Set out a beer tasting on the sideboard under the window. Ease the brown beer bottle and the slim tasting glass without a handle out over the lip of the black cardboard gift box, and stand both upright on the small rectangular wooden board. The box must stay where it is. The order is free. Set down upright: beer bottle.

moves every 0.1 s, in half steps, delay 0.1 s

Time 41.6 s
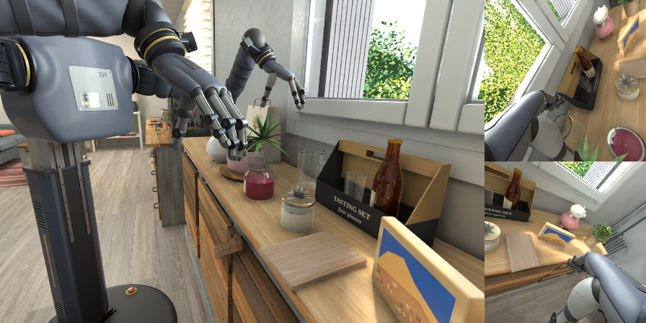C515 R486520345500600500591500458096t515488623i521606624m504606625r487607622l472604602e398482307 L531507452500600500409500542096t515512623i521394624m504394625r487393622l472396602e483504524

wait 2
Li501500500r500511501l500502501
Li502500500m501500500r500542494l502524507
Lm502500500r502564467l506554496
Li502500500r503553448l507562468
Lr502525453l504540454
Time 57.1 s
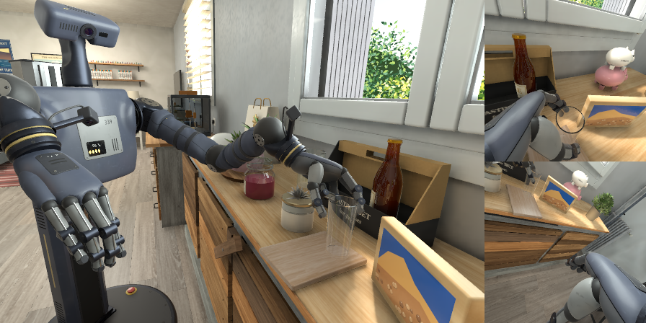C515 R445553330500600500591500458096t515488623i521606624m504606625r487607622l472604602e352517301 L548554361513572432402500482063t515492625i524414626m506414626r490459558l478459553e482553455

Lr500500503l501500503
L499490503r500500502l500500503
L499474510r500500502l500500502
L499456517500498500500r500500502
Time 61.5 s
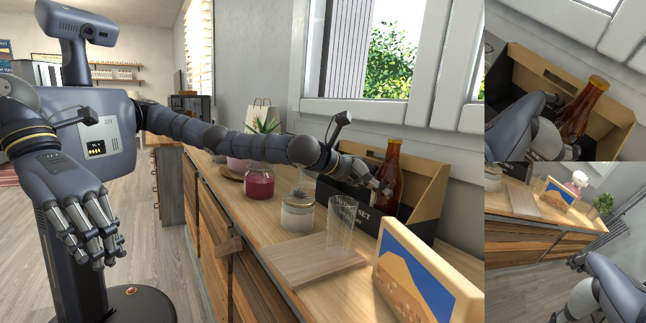C515 R445553330500600500591500458096t515488623i521606624m504606625r487607622l472604602e352517301 L585551389577550462455500411061t515492625i524415626m506416626r490460566l479461560e481535441

Lt500496500i500505500
Lt500501500i500500499
Lt501486499i499506500m500508499r500499499l500500499
Lt502472495i499514499m500515497r500500497l500500497
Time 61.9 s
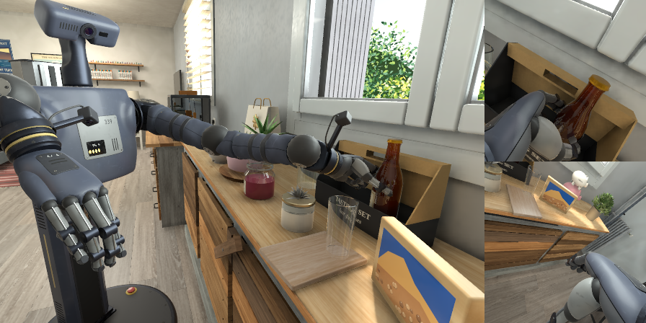C515 R445553330500600500591500458096t515488623i521606624m504606625r487607622l472604602e352517301 L585551389577550462455500411058t515490625i524417625m506416626r490460566l479461560e481535441

L500498500t503461490i499520497m499520495
L497494499500500496500r500500497
L495490499502500492500t503461489i498522496m499522494r500500497l501499497
L493488497504500491500
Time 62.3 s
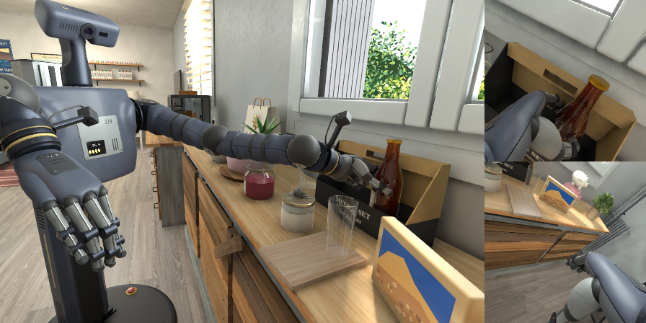C515 R445553330500600500591500458096t515488623i521606624m504606625r487607622l472604602e352517301 L585551388578550461455501411054t515487624i524418625m506418625r490460563l479461557e481535441

L492484498503500489500m500521494r500500497e507504512
L489480497503500486500r500499497l500500498e509504515
L487478498505500485500e507508515
L486474497507500484500r500499497l500500498e503508512
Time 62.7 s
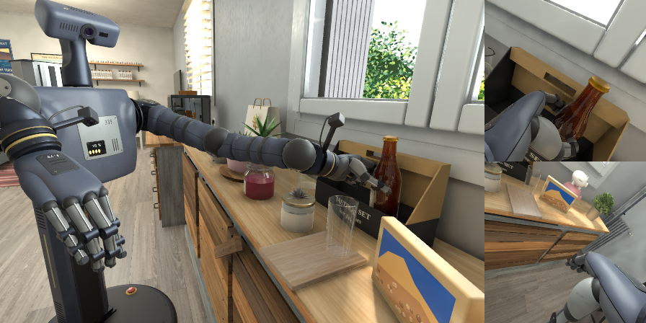C515 R445553330500600500591500458096t515488623i521606624m504606625r487607622l472604602e352517301 L584549388582544463456507411054t513487624i523419625m506418625r490460559l479460554e482537444

L486470497506500482500e503506510
L486458497505500485500
L486446497504500491500t506461489r499499499l500499499
L489434497
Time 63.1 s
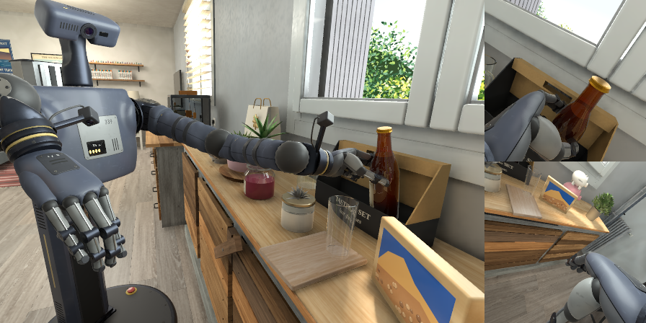C515 R445553330500600500591500458096t515488623i521606624m504606625r487607622l472604602e352517301 L581542387586536465457516411054t513487624i523419625m506418625r490459557l479460552e483538446

L488432496
L481432492498500501500t506460489m500520495r500498499l500499499e508464502
L471432487496500505500
L462432483496502509500
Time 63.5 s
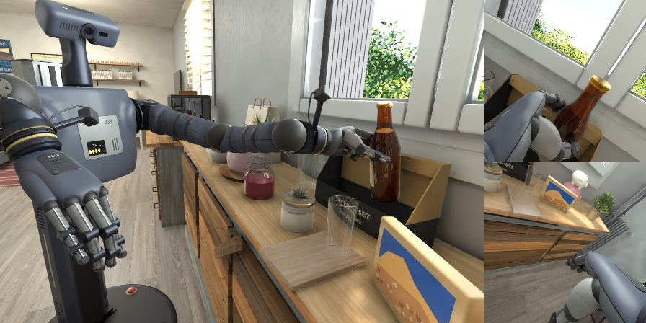C515 R445553330500600500591500458096t515488623i521606624m504606625r487607622l472604602e352517301 L579529386587535465457517411054t514487625i523419625m506418625r490458556l478459551e484533446

L450436474497504514500
L436444471496510516500
L423454465496520516500
L417464464495526515500
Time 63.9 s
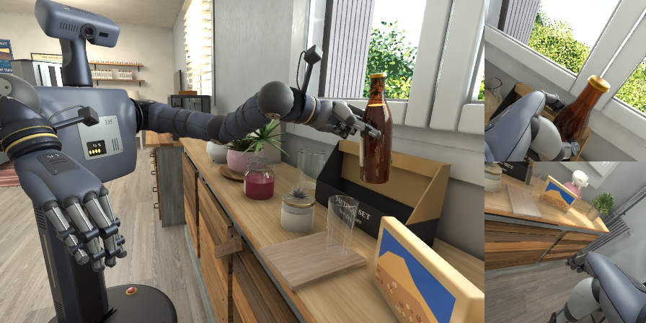C515 R445553329500600500591500458096t515488623i521606624m504606625r487607622l472604602e352517301 L568516380581542460452510413054t514487625i523419625m506418625r490457556l478458551e484527445

L416472462497528514500e503504505
L412480459499528510500e501504502
L409486457498528508500e498508497
L409496457499526505500e494516494
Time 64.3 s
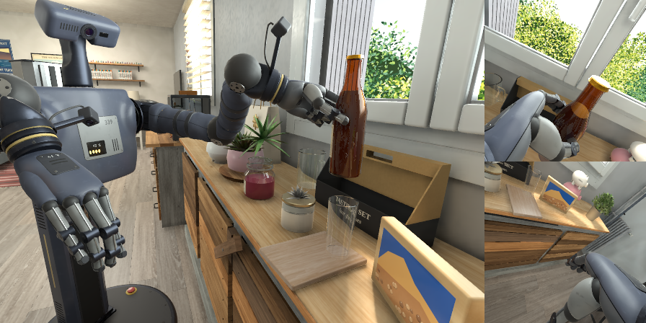C515 R445553330500600500591500458096t515488623i521606624m504606625r487607622l472604602e352517301 L549510371567549444435502424054t514487625i523419625m506418625r490457556l478458551e485528446

L412506459499526503500e493522492
L423524465500522500500e493530497
L439542472500518500500
L462558483500512500500
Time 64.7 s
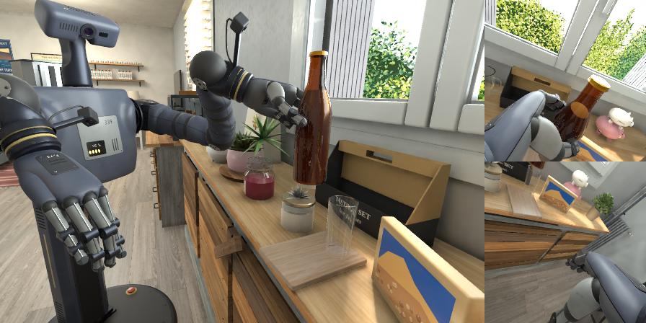C515 R445553330500600500591500458096t515488623i521606624m504606625r487607622l472604602e352517301 L529512361554550433422500437054t515487625i523419625m506418625r490457556l478458551e483533445

L481564492
L495566499
L498564501e497538518
L499564503e497534518
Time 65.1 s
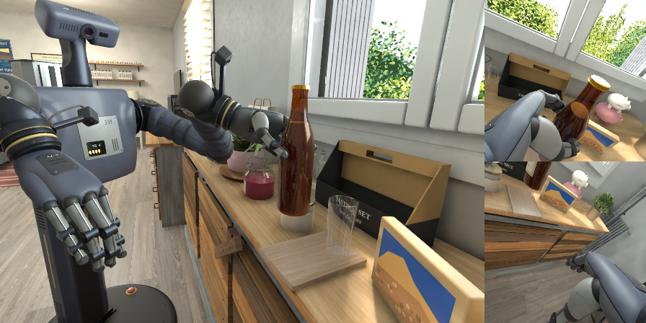C515 R445553330500600500591500458096t515488623i521606624m504606625r487607622l472604602e352517301 L524526358551550430419500442054t515487625i523419625m506419625r490457556l478458551e482543446

L498560501e494534518
L498550501e494530513
L498536501e496520509
L499518503
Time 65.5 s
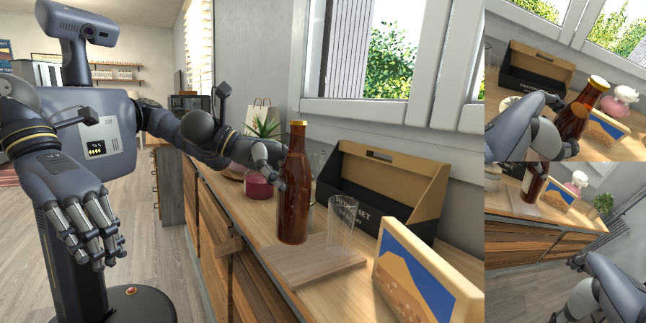C515 R445553330500600500591500458096t515488623i521606624m504606625r487607622l472604602e352517301 L524540358551550430419500442054t515487625i523419625m506419625r490457556l478458551e480550450

hold
L497496502
hold
hold
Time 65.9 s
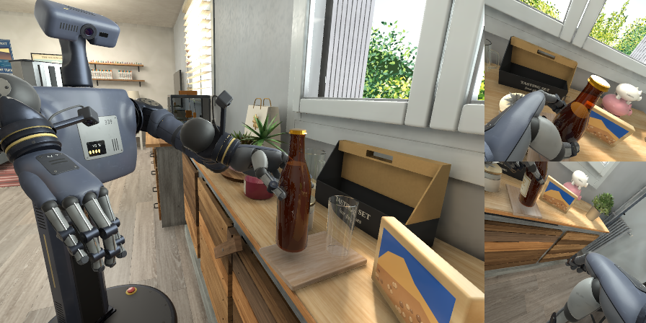C515 R445553330500600500591500458096t515488623i521606624m504606625r487607622l472604602e352517301 L524542358551550430419500442054t515487625i523419625m506418625r490457556l478458551e480552450

hold
hold
L497494502
hold
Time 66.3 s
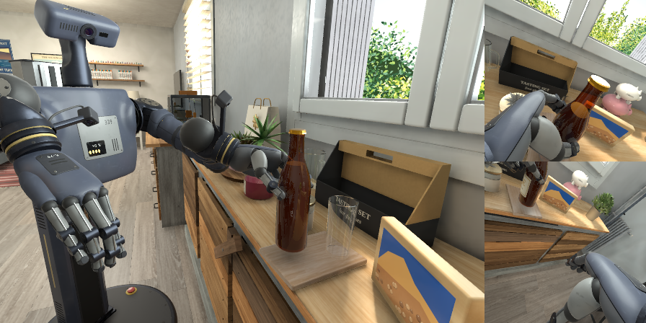C515 R445553330500600500591500458096t515488623i521606624m504606625r487607622l472604602e352517301 L524542358551550430419500442054t515487625i523419625m506418625r490457556l478458551e480552450

hold
hold
L499508503
L499520503
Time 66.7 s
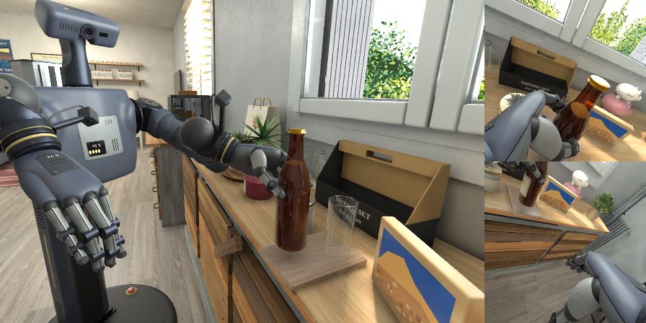C515 R445553330500600500591500458096t515488623i521606624m504606625r487607622l472604602e352517301 L524542358551550430419500442054t515487625i523419625m506418625r490457556l478458551e480552450

L498524501
L498520501
L498516501
L499510503
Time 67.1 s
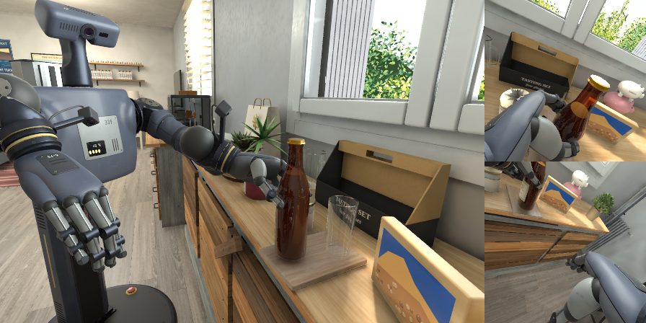C515 R445553330500600500591500458096t515488623i521606624m504606625r487607622l472604602e352517301 L524547358551550430419500442054t515487625i523419625m506418625r490457556l478458551e479555451

L499502503
L498498501
hold
hold
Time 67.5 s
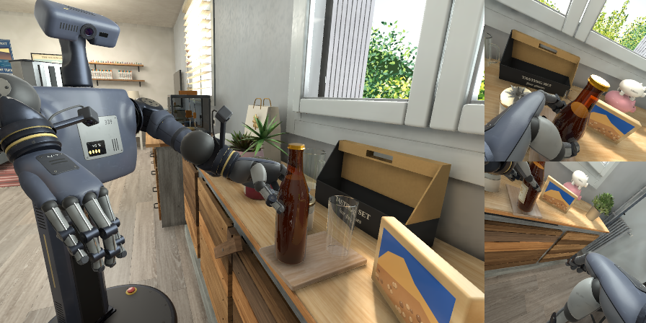C515 R445553330500600500591500458096t515488623i521606624m504606625r487607622l472604602e352517301 L524549359551550430419500442054t515487625i523419625m506419625r490457556l478458551e479556452

L498500501t502479497i499511499m500510498
Lt500501500i499500500m500501500
Lt500502500i500498500m500499500
Lt500502500i500497500m500497500
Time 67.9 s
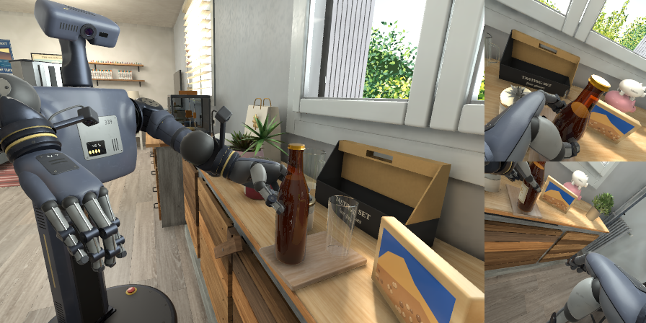C515 R445553330500600500591500458096t515488623i521606624m504606625r487607622l472604602e352517301 L524549358551550430419500442055t515488625i523419625m506418625r490457556l478458551e479556452

Lt500502500i500496500m500496500
Lt500508499i500493500m500492500r500501502l500501501
Lt500514499i500486500m500486500r500504504l501503503
Lt500511500i501490500m500490500r500501505l501502505
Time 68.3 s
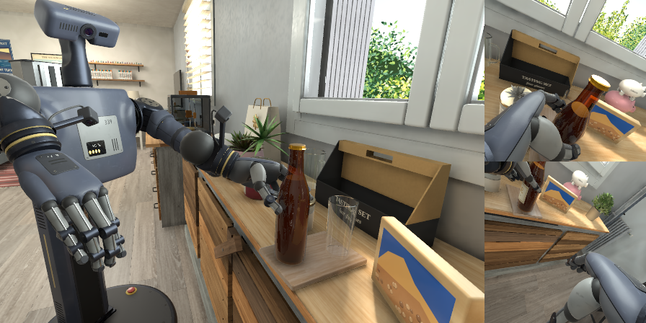C515 R445553330500600500591500458096t515488623i521606624m504606625r487607622l472604602e352517301 L524549359551550430419500442064t515492625i523414626m506413625r490457556l478459551e479556452

Lt500505500i501496500m500496500r500501503
Lr500499505l500500502
L495498508i500501500l500499503
L486494520
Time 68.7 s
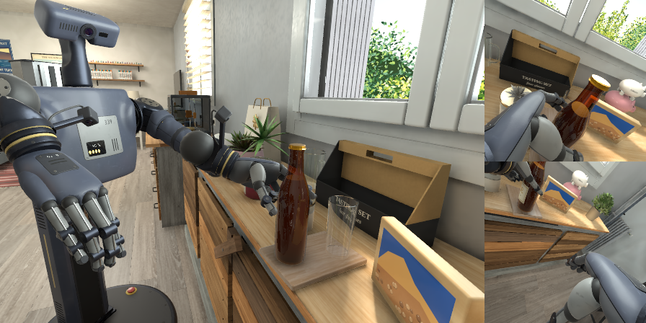C515 R445553330500600500591500458096t515488623i521606624m504606625r487607622l472604602e352517301 L524549359551550430419500442083t515502624i524405626m506404626r490459561l478461556e479556452

L476490533r500500502l500500503
L467488546500502500500e509510534
L457488549r500501501e510510536
L445490547500504500500r500501501l501500501e505512532
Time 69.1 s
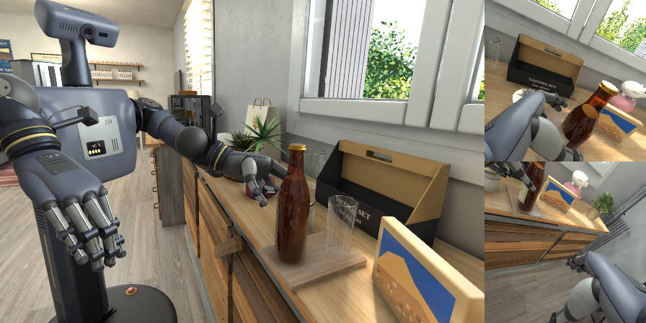C515 R445553330500600500591500458096t515488623i521606624m504606625r487607622l472604602e352517301 L518547365550550429418500442082t515502624i524405626m506404626r490459565l478461559e480558457

L436490541501506502500e501514525
L433490536501508502500e500512519
L443492530500508500500
L460494522
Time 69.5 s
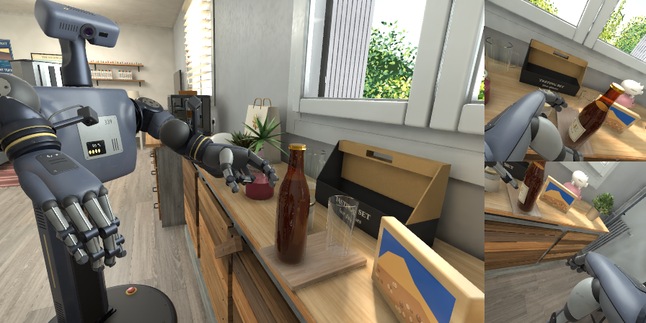C515 R445553330500600500591500458096t515488623i521606624m504606625r487607622l472604602e352517301 L505545375547550427416500446082t515502624i524405626m506404626r490460566l479461560e481560462

L475498513
hold
L497500499500502500500
hold
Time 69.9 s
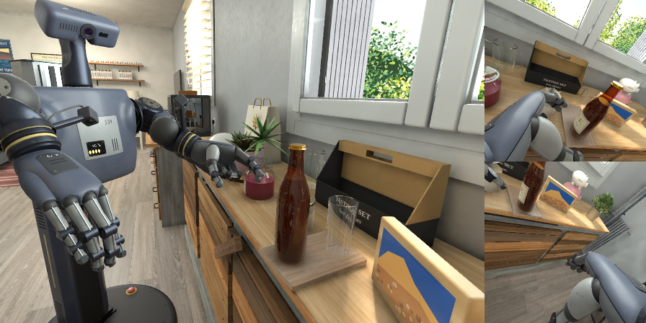C515 R445553330500600500591500458096t515488623i521606624m504606625r487607622l472604602e352517301 L499544378546550426415500447082t515502624i524405626m506404626r490460566l479461560e480562463

hold
hold
hold
L503500501
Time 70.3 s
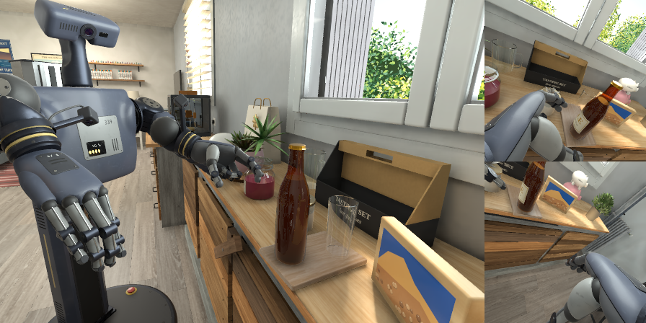C515 R445553330500600500591500458096t515488623i521606624m504606625r487607622l472604602e352517301 L499544378545550426415500448082t515502624i524405626m506404626r490460566l479461560e480562464

hold
hold
hold
hold
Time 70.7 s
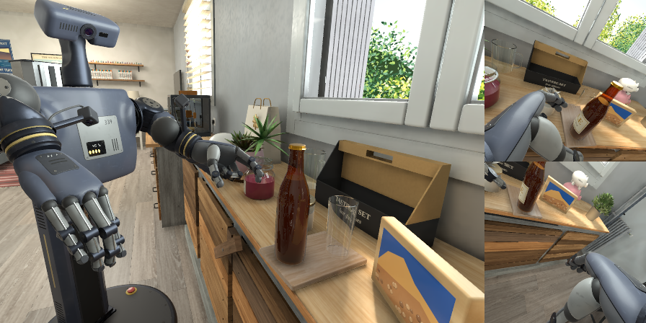C515 R445553330500600500591500458096t515488623i521606624m504606625r487607622l472604602e352517301 L499544378545550426415500448082t515502624i524405626m506404626r490460566l479461560e480562464

hold
hold
hold
hold
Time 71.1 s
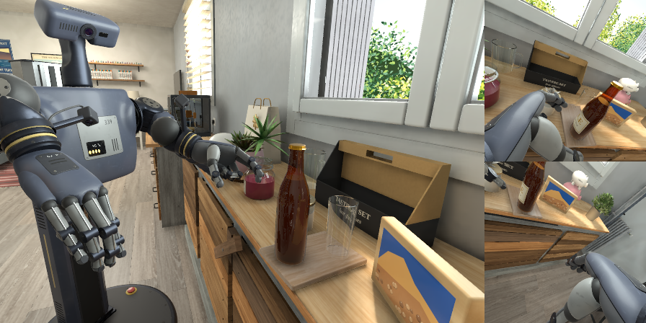C515 R445553330500600500591500458096t515488623i521606624m504606625r487607622l472604602e352517301 L499544378545550426415500448082t515502624i524405626m506404626r490460566l479461560e480562464

hold
hold
hold
hold
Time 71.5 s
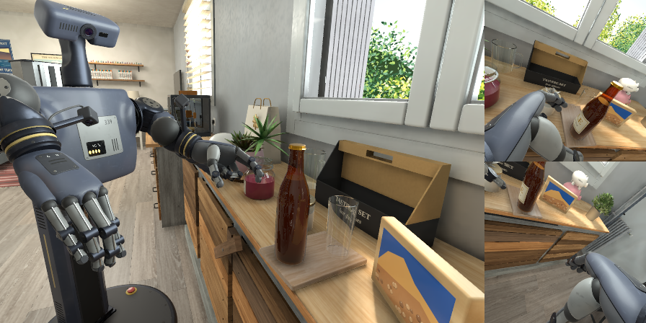C515 R445553330500600500591500458096t515488623i521606624m504606625r487607622l472604602e352517301 L499544378545550426415500448082t515502624i524405626m506404626r490460566l479461560e480562464

hold
hold
hold
hold
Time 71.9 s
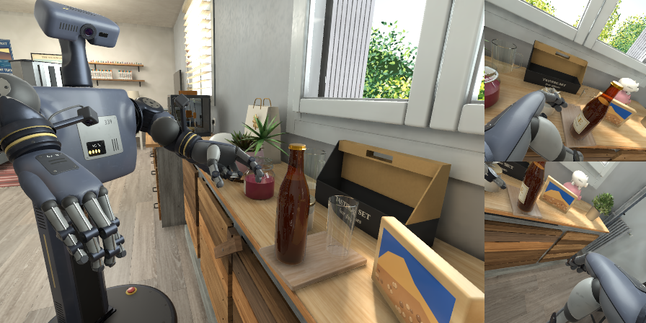C515 R445553330500600500591500458096t515488623i521606624m504606625r487607622l472604602e352517301 L499544378545550426415500448082t515502624i524405626m506404626r490460566l479461560e480562464

done
